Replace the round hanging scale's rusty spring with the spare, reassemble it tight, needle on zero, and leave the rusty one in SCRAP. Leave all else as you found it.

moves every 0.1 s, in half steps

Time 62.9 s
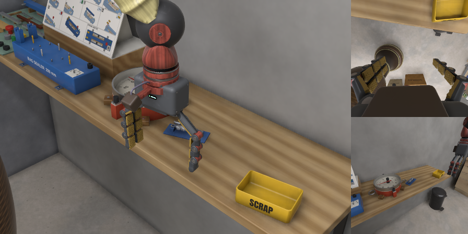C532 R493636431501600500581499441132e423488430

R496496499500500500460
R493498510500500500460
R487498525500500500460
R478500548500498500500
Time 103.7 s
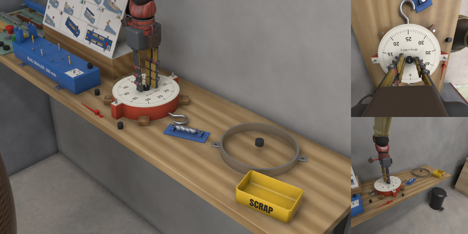C532 R478658549500600500428500431033e425517493

hold
hold
hold
hold
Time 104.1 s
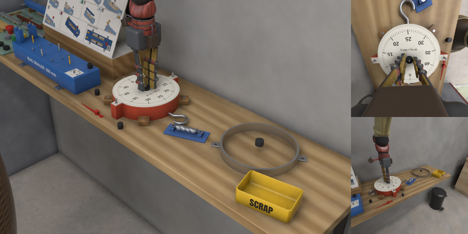C532 R478658549500600500428500431022e425517493

hold
hold
hold
hold
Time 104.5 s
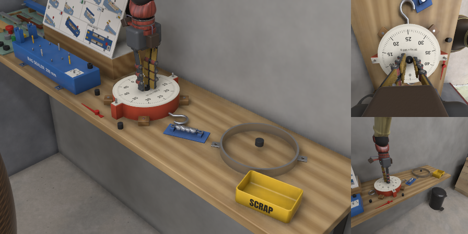C532 R478658549500600500428500431021e425517493

R500482497
R500466497
R503456495
R511460488500502500500
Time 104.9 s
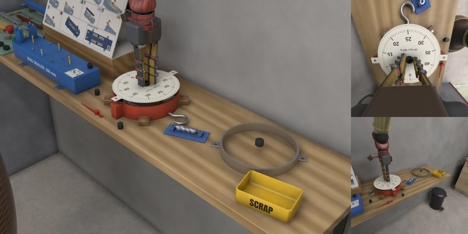C532 R478653549500600500428500431021e424514491

R531470473500506500500
R554480455500512500500
R572486438500522500500
R581490430500530500500
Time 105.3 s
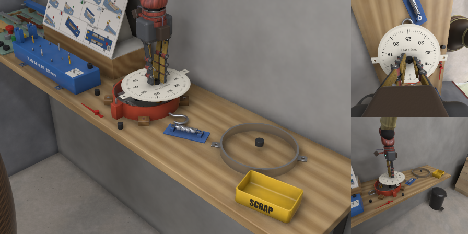C532 R488649541500600500422500437021e428512486

R585494428500536500500
R583496426498538499500
R584496429498538499500
R584494429500538497500
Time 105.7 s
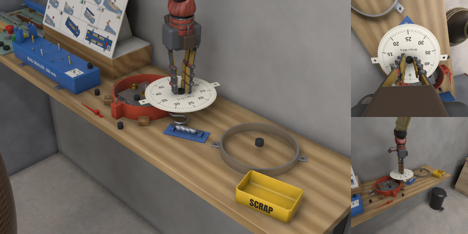C532 R506649526499600500409499460021e437515479

R582496428500538497500
R582496428500538497500
R583496431498538499500
R583496431498538499500
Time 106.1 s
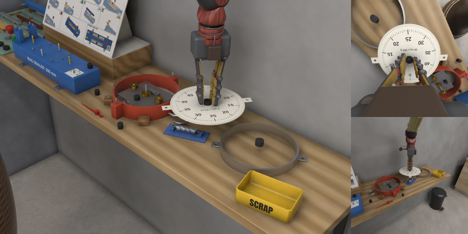C532 R523649511499600500401499486021e446520471

R583496431498538499500
R582494428500538497500
R579498429501536498500
R580504431501534498500
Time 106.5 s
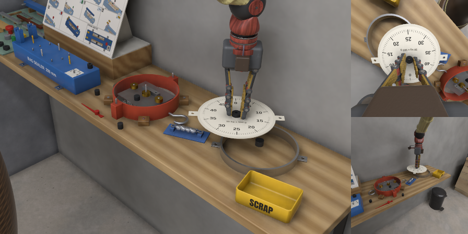C532 R541649496499600500401499513021e455527464

R568518441500528497500
R555530453498518499500
R529536472498508499500
R511534488500504497500
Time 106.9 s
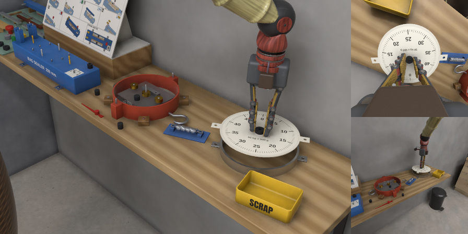C532 R553656486499600500404499527021e463539459

R498524499
R494514501
R497504500
R498500499
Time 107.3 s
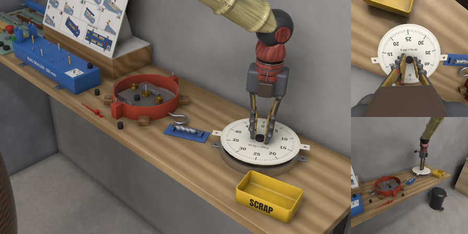C532 R553660486500600500404500528021e464541459

hold
hold
R497496500
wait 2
R496496499
R496494499
hold
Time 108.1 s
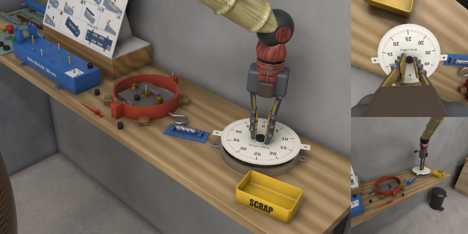C532 R554660486500600500404500528021e464541459

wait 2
R498494499500500500511
R498496499
hold
R496496499
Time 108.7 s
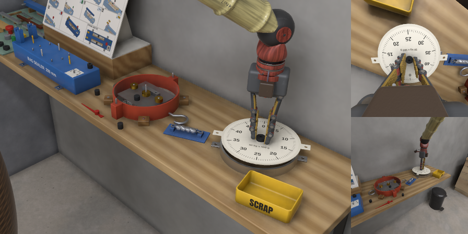C532 R554660486500600500404500528022e464541459

hold
hold
hold
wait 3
R496494499
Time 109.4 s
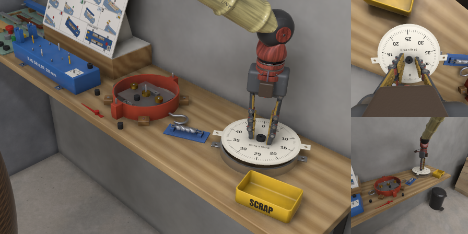C532 R554660486500600500404500528032e464541459

hold
R494494501
hold
hold
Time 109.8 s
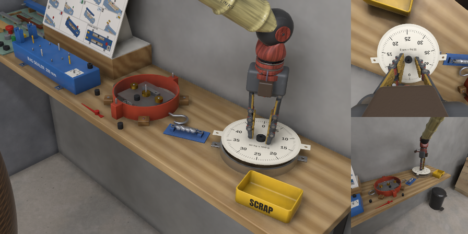C532 R553660486500600500404500528032e464541459

R497494498
R496480499
R490464503500498500500
R473452520500494500500
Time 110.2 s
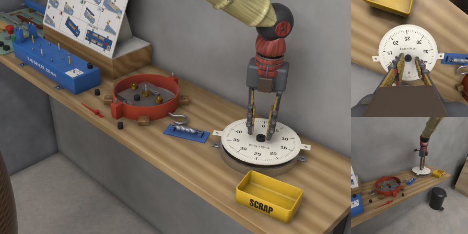C532 R552656487500600500404500527032e463538459

R451454539500490500488
R430466561500480500500
R417480574500470500500
R411492579500462500500
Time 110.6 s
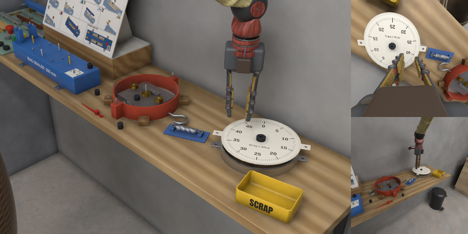C532 R538650500501600500401501511031e455528465

R411494579500460500500
R412496577500462503500
R412496577500462503500
R412496577502462501500
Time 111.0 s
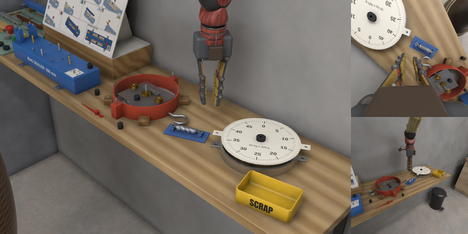C532 R521650517500600500401500483020e446521473

R411496579502460501500
R409496578502460501500
R411496579500462500500
R411496579500462500500
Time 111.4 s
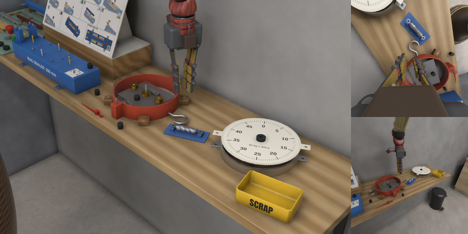C532 R503650533501600500410501456020e436517482

R412496577500462503500
R413496578502462501500
R416498575502466501500
R422500565502474501500
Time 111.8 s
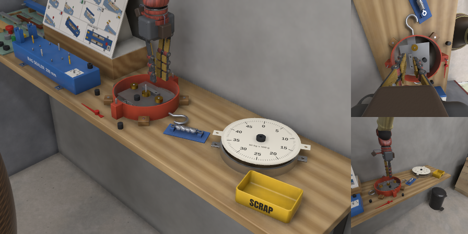C532 R485650549501600500424500435020e427515490

R438500554502484501500
R458508536500492500500
R475514522
R490520508
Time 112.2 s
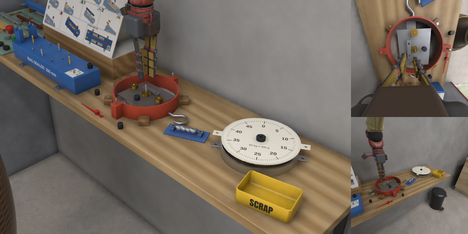C532 R477653557501600499428500431020e423516495

R497520500502500501500
hold
R500502497
R500496497
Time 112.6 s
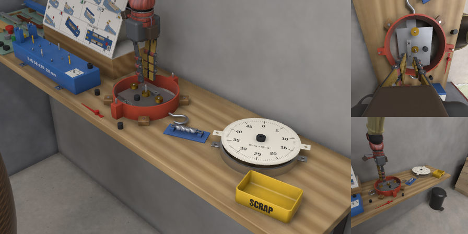C532 R477656557500600500428500431020e423518496

hold
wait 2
R501496498
R502498497
hold
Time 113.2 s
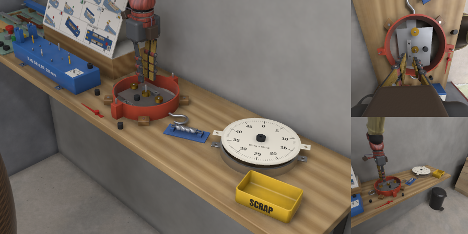C532 R478656557500600500428500431020e424518496

hold
hold
R500508497
R500518497
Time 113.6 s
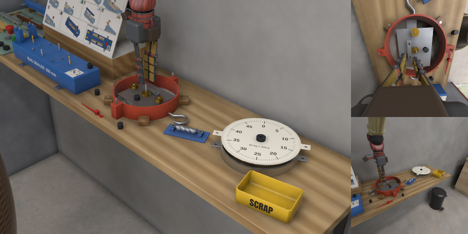C532 R478657557500600500428500431020e424519496

R500526497
R500522500
R498518499
R498512499
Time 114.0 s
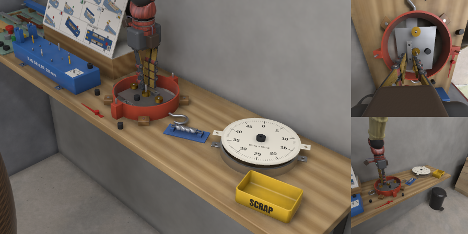C532 R478662557500600500428500431020e425522498

hold
R500500497
hold
R500496497500500500479
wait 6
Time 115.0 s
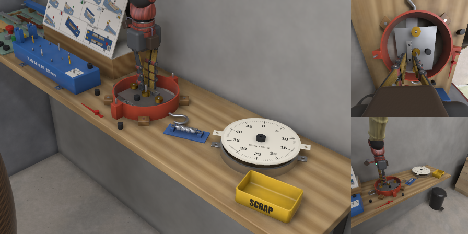C532 R478663557500600500428500431021e425523498

hold
hold
hold
hold
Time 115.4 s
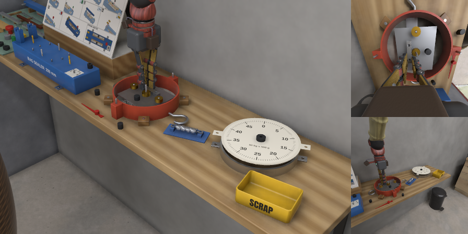C532 R478663557500600500428500431013e425523498

hold
hold
hold
hold
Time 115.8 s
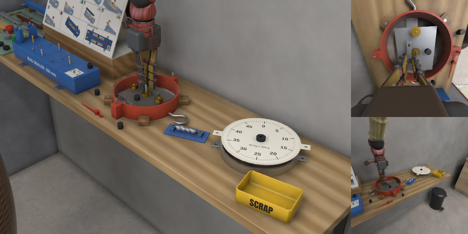C532 R478663557500600500428500431012e425523498

hold
R500482497
R500466497
R499448494
R499442484
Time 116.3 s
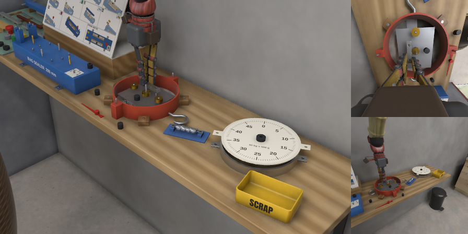C532 R478658556501600500428500431012e424519496

R501446457
R504456427
R506474404
R506486394
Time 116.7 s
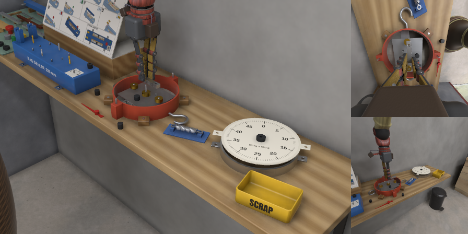C532 R478649544501600501428501431012e422510487

R506496390499500502500
R505496391
R504500390
R504506393
